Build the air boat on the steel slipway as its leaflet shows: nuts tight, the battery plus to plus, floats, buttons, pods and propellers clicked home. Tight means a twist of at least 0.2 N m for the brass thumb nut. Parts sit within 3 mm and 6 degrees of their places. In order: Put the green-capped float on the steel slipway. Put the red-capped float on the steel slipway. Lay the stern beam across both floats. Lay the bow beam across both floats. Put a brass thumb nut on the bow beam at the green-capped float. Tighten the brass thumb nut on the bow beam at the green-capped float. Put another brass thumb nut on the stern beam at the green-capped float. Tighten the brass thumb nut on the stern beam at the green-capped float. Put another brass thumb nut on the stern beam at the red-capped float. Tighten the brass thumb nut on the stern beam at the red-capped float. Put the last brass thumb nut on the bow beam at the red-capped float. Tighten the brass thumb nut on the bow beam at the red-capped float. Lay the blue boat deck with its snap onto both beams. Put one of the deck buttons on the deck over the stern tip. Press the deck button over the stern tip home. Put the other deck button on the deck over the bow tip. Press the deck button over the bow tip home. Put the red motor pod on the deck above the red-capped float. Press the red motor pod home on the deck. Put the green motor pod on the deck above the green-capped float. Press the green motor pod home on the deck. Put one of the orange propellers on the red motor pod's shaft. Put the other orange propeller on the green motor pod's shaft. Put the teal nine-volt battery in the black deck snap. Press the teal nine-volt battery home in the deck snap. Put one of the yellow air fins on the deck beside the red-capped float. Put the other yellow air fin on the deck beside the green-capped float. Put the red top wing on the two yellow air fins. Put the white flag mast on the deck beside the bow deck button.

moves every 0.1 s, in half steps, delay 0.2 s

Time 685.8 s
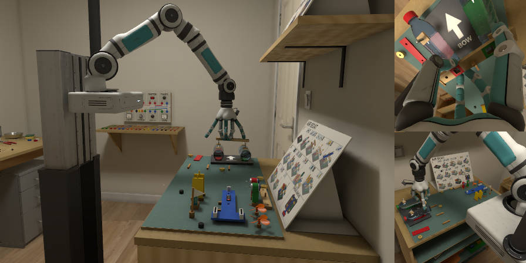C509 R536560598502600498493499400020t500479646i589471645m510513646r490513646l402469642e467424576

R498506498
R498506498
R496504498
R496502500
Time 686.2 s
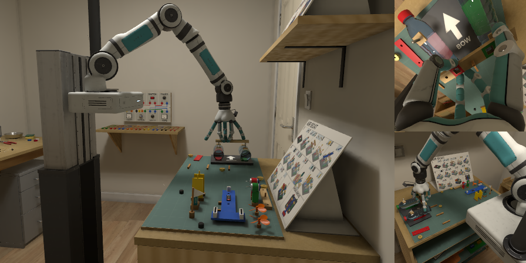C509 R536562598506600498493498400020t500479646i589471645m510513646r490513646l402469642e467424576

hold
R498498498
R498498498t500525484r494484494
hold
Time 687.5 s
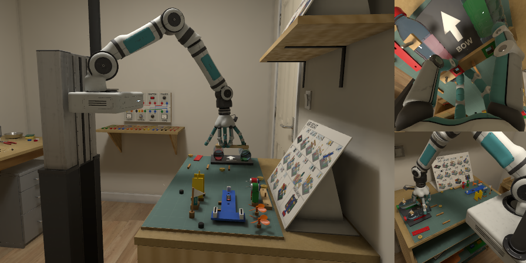C509 R536568598506600498493498400020t500479646i589471645m510513646r490513646l402469642e470428577

Rt500519489m500490496r499490496l499499499
Rt500507497m501496499r499496499l499500500
Rt500499500m501500500r499500500
Rm501500500r499500500
Rt500499500
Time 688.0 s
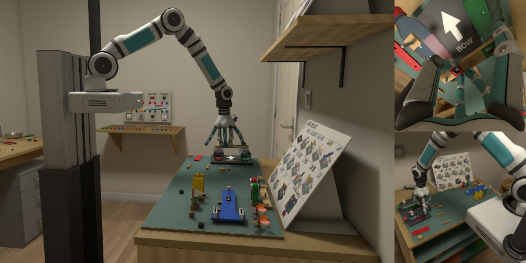C509 R536568598506600498493498400020t500479646i589471645m510514646r491514646l403469642e470428577

Rm502500500r498500500l501500501
Rt500498500m503502500r497502500l500500501
Rt500495500i508497496m506507500r494507500l495498497
Rt500494499i515495491m505507500r494507500l493497494
Rt500497500i516495490m503505500r496505501l489496491
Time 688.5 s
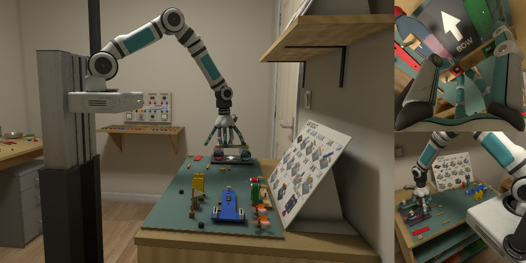C509 R536568598506600498493498400025t500476647i589471645m512515647r489515646l402469641e470428577

Rt500501500i514496490l490496491
Ri510497493l492497493
Ri507498494
Rl497499498
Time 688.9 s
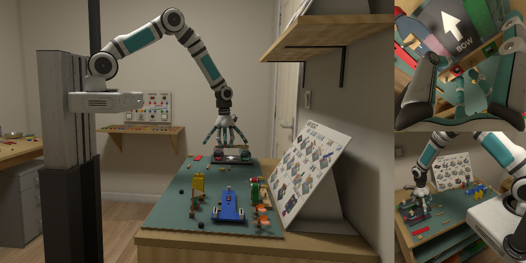C509 R536569598506600498493498400039t500472647i605466635m516521646r484522647l392465634e470428577

hold
R498494498
R498478500
R498462496i501500499l499500499
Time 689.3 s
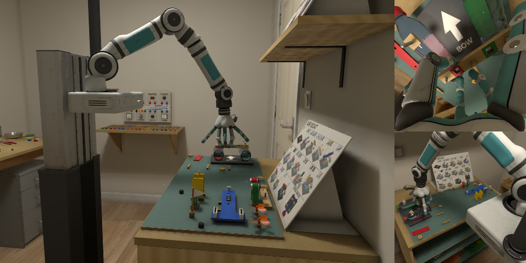C509 R536569598506600498493498400038t500473647i612464630m516521646r484522647l387463629e470428577

R502462484502506500500
R506472464502516500500
R515482431500532500500
R523490400500546502500
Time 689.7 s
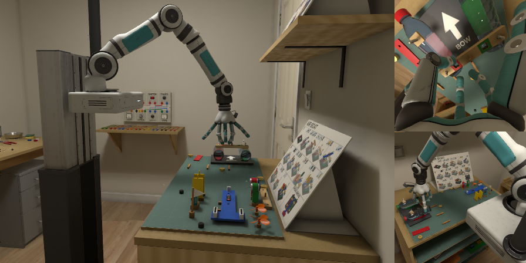C509 R536563597506600498491499400038t500473647i612464629m516521646r484522647l389464631e468424575

R529494378502554502500
R530496370502558502500
R530498366500560502500
R530500368500560500500
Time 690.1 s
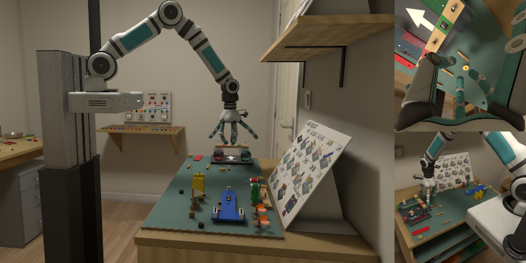C509 R541560577504600498461499408038t500473647i613464629m516521646r484522647l389464631e469423566

R530500368500558500500
R530500366500558500500
R530504366502560500500
R532506369502560500500
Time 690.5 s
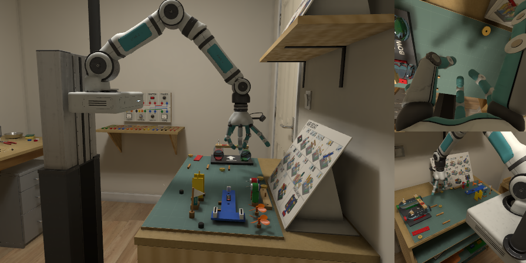C509 R548560548502600497424500435038t500473647i613464629m516521646r484522647l389464631e473427551

R530512370500558500500
R530518372500558500500
R527530384500554498500
R521542402500544498500
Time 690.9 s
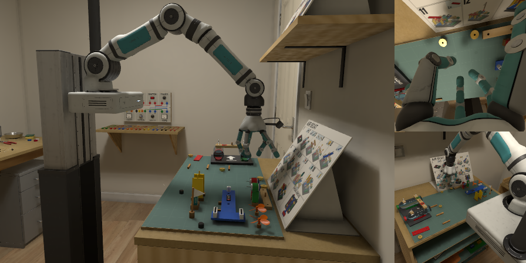C509 R555562519500600499403499475038t500473647i613464629m516521646r484522647l389464631e477436537

R513546439500530500500
R505542472500518498500
R501524492
hold
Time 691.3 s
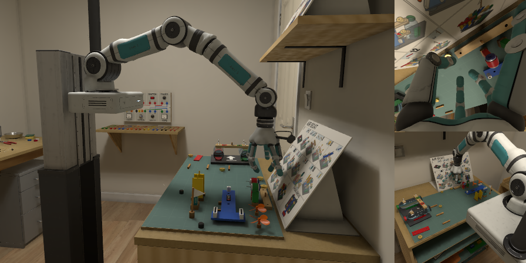C509 R559571498499600500400499509038t500473647i613464629m516521646r484522647l389464631e480450526

hold
R498498502500500500500
hold
R498502500t500502500m499499500r502498500
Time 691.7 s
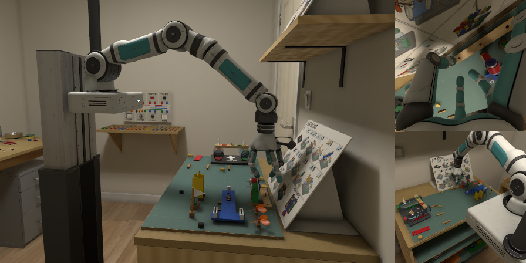C509 R560574497500600500401500512038t500473647i613464629m516521646r484522647l389464631e481452525

R498522502t500503499i499500501m498498499r502497499
R496546502t500508497i498500502m496495498r505494497l501500500
R496556502t500501500i500499500m499500500r501499500l498499498
R498550500t500498501i501500500m500501501r499501501l496499497
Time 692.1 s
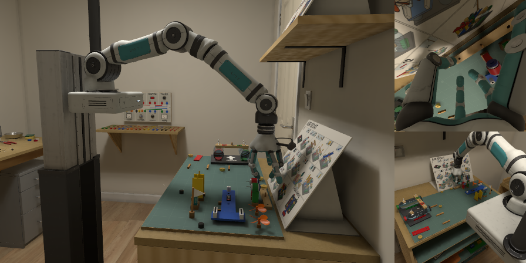C509 R560576497500600500401500512035t500475646i613464629m515521646r485520647l389464631e481454525

R498538500l496499496
R496526500
R496512500
R498502500
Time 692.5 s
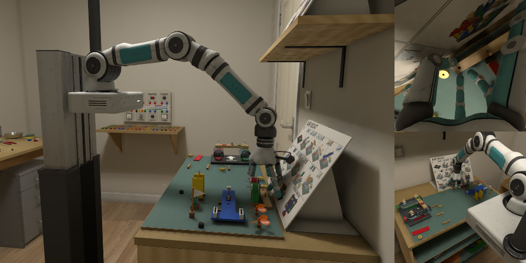C509 R560587498500600500401500512033t500476646i614463629m514520646r486519647l388464630e483462524

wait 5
R498500502
Rr500501500
hold
hold
Rt500503500m498497500r502497500
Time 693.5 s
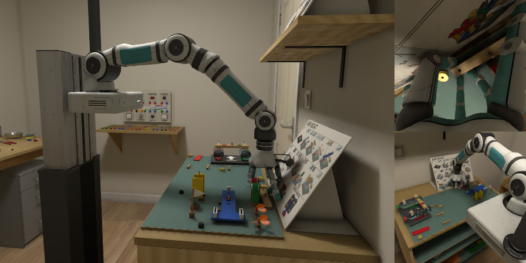C509 R560589498500600500401500512033t500475646i612464630m514520647r486520647l387463629e483464524

Rt500505500m497496500r502496500
Rm497496500r503496500
Rt500505500m497495500r503496500
Rt500499500m496495500r500499500
Rt500499500
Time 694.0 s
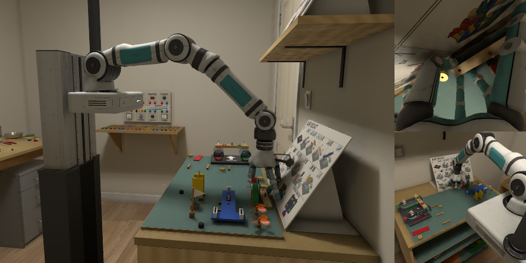C509 R559589498500600500401500512027t500479647i612464630m513518647r488517647l387463629e484464524

Rt500507497m496495497r504495497l501500501
Rt500519490i498500501m492488491r509487492l504501504
Rt500527484i495501504m487482486r514481487l506502505
Rt500527482i493502506m487480485r513479485l506502505
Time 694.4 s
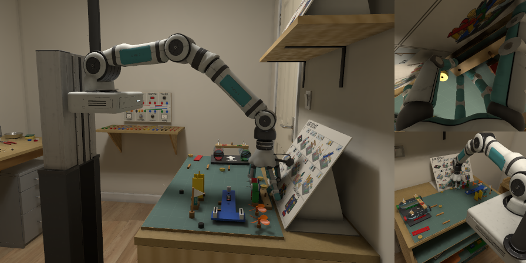C509 R559589498500600500401500512024t500480647i612464631m511516647r489516647l387463629e484464524

R498494500i495502504m492480488r508479487l506502505
R498484500i496501503m494480488r506479487l506502505
R498472500i497501502r506479487l506502505
R498462500i497501502m495480488r505479487l506502504
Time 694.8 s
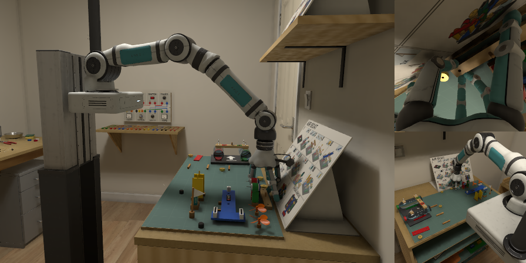C509 R560589498500600500401500512018t500482646i603467638m507515645r494515645l394465635e484464524

R498456500l506502504
R498456500i497501502m496479489r504478488l505502503
R498468500i497501502r503478488l506502503
R498484500
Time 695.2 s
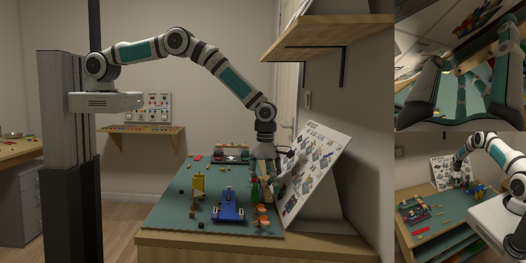C509 R560581498500600500401500512018t500481646i600468640m507515645r494515645l402468641e482458525

Ri498501501m497479488l505502502
Rm498479489r502477488l505502502
hold
R496484504498498500500i497501501m499479489r501477488
R495460510498492500500
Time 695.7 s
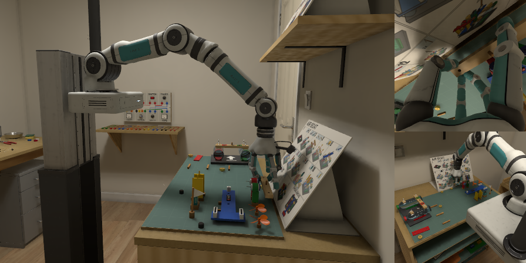C509 R560578498500600500401500512018t500481646i596469642m507514645r493514645l409471644e482455525

R490440533500482500500i496501502m500479489r501477488
R481434566500472500500i496501502r500477488
R474442596498464500500
R470456613498458500500t500528481i497501501m501479490r499477488
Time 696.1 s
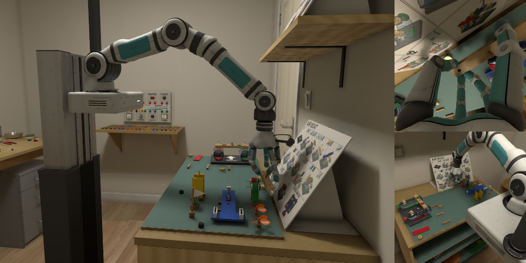C509 R559571501500600499400500505018t500481646i593470643m507514645r493514645l411471645e480448527

R467470621500456500500
R467480621500454500500m502479491r499477489
R465486621500454500500
R465488623500454500500m503479491r498477489
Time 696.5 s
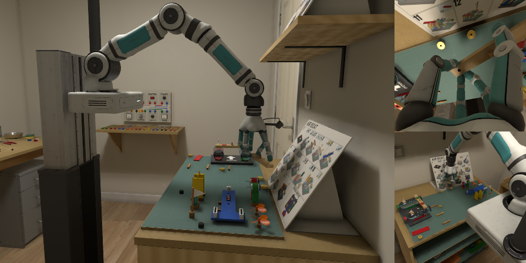C509 R553561525501600498403501475018t500481646i589471645m507514645r492514645l411471645e476432540

R465490623500454500500
R467492621502456498500
R467494621502456498500m504479491r497477489
R465496621500454500500
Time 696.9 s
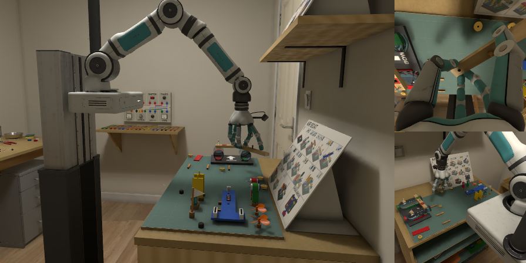C509 R546559552502600498418500443018t500481646i589471645m508514645r492514645l411471645e472425553

R465496621500454500500m505479491r496477489
R467496623502454498500
R465498623502454498500
R465498621502456498500m507479491r495477489
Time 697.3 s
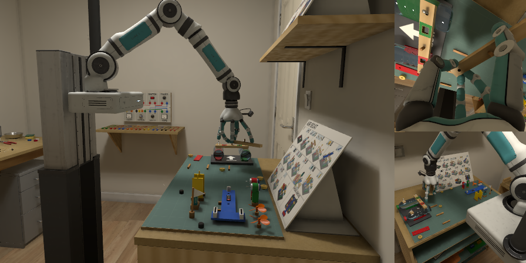C509 R540558579503600498442501418018t500481646i589471645m508514645r492514645l411471645e468422566

R467498617502456500500
R470498611502458500500t500528480r494477489
R474500590502466500500
R482504558502478498500t500529480m508480492r493477490
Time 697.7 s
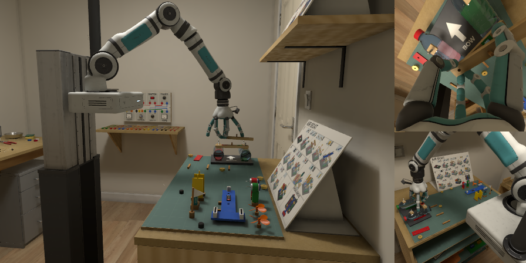C509 R533558607504600500474502404018t500480646i589471645m508514645r492514645l411471645e464422579

R489506529502488498500
R495504510
hold
hold
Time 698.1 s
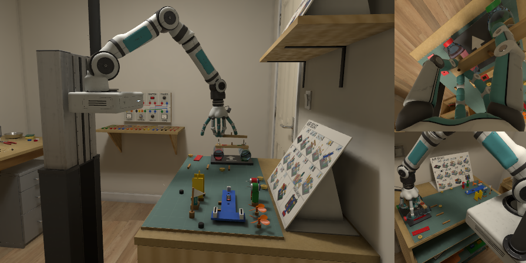C509 R529559621505600502492502400018t500480646i589471645m509513645r492513645l411471645e463424586

Rm509479492r493478491
hold
hold
R498496496
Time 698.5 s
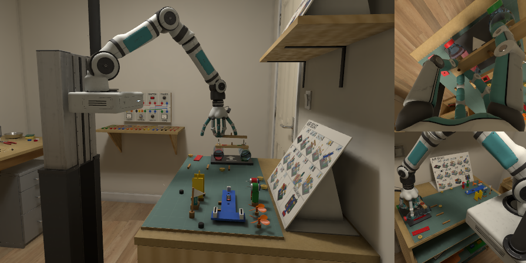C509 R529560622505600502492503400019t500480646i589471645m509513645r492513645l411471645e463424586

hold
hold
hold
R496502498500500498500
R496506496500500496500
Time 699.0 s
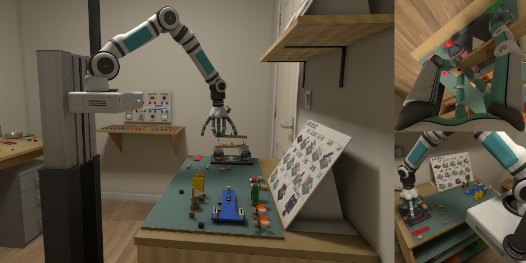C509 R529560621505600502492503400019t500480646i589471645m510513646r491513645l411471645e463424586

R496508496
R496506498
R496506498
R498504498
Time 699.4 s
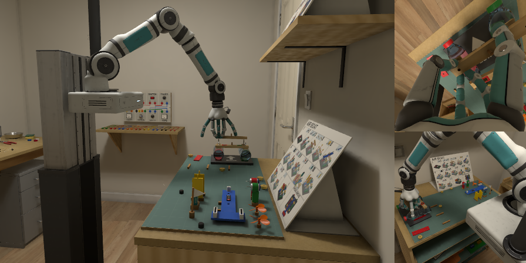C509 R529561621506600502492503400019t500480646i589471645m510513646r491513645l411471645e463424586

R498504498t500530479
R498502498
hold
hold
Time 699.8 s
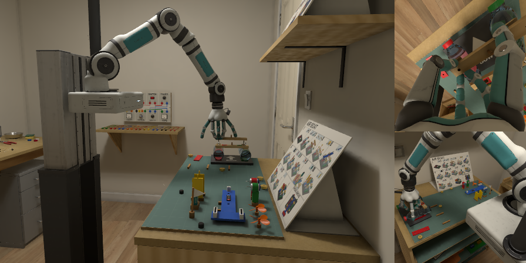C509 R529563621506600502492503400019t500480646i589471645m510513646r491513645l411471645e464425586

R498508498
R498520498
R498524500
R498520500
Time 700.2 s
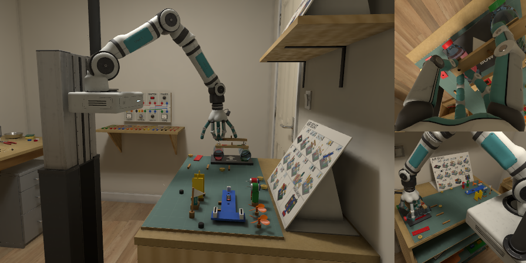C509 R529565621506600502492503400019t500480646i589471645m510513646r491513645l411471645e464426587

R496510498500500498500
R496502498
hold
hold
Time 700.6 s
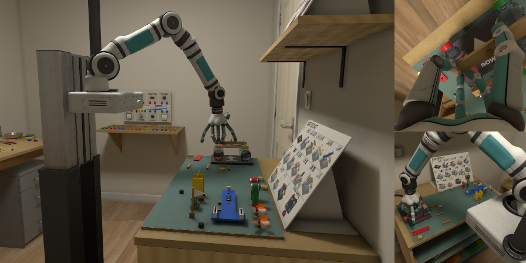C509 R529569621507600502492503400019t500480646i589471645m510513646r491513645l411471645e466429588

Rt500524485m502486494r497484494
R498498498t500509496m501495499r499495499
Rt500499500m501500500r499500500
Rm501500500r499500500
Rt500500499m502500499
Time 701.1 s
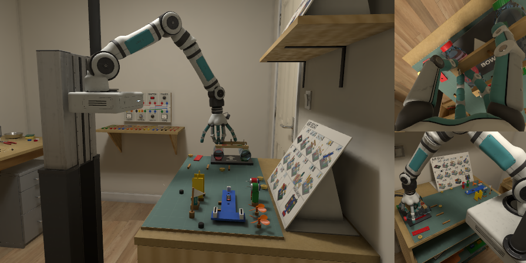C509 R529569621507600502492503400020t500480647i589471645m509514646r491514646l411471645e466429588

Rt500500499r499500499
Rt500498500i502499499m503502500r497503500l498499499
Rt500497499m504503500r496504499
Rm503503500r497503500
Rt500499500i509497495m502503501r497502501l491497495
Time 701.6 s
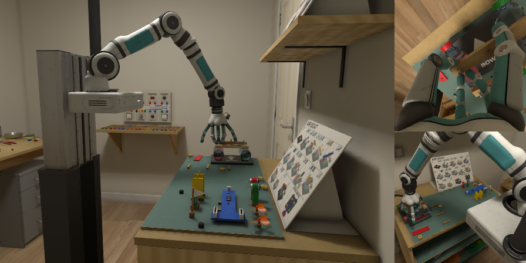C509 R529569621507600502492503400026t500476647i590471645m512516646r490516645l410471644e466429588

Rt500501500i515495491r498502501l488496493
Ri516495490l484495490
Rt500501500i513496490m500501500l487496491
Ri509497493m500501500l490497492
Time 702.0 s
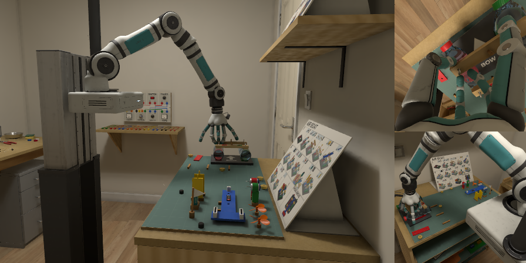C509 R529569621507600502492503400032t500475646i601467639m514519647r486519646l401468639e466429588

Rl494498495
R498496498i503499497
R498486498
R498476498i501500499
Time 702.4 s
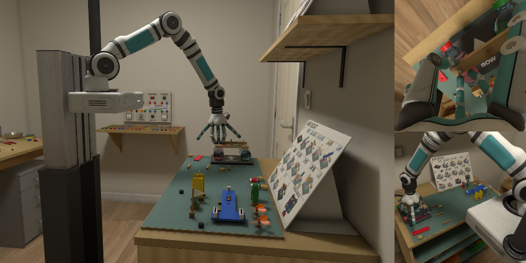C509 R529569621507600502492503400033t500475646i612463630m514520647r486520646l388464630e466429588

R496472498i502499498
R496474500i502499498
Ri504499496
R498494498
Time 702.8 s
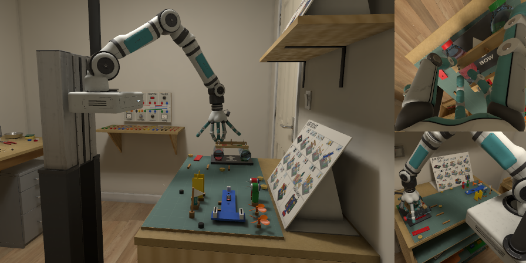C509 R529564621507600502492503400033t500475646i610464632m514520647r486520646l388464630e464426587

hold
hold
Rt500499500i503499497r499501500
Rt500490504i499500501m506508503r494508504l503501503
Rt500469506i490503507m518525506r482525506l512504509
